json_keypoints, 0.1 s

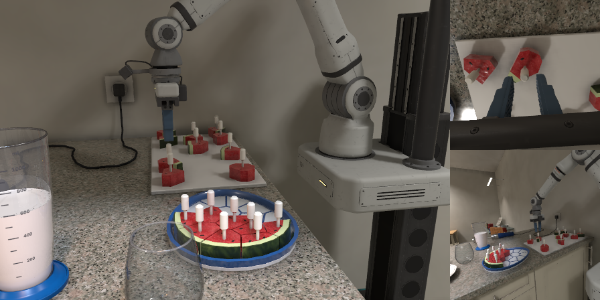R 560 112 101, 1 1 -100, 3 -100 -1, 28. Camera 581 1024 323, -16 -95 -28, -99 17 -1
{"arm": {"points": [559.3, 111.1, 221.3, 559.3, 136.0, 101.5, 560.8, 88.0, 101.2]}}

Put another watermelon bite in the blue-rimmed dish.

{"arm": {"points": [559.2, 111.9, 217.1, 559.1, 136.6, 97.3, 560.5, 88.7, 97.0]}}
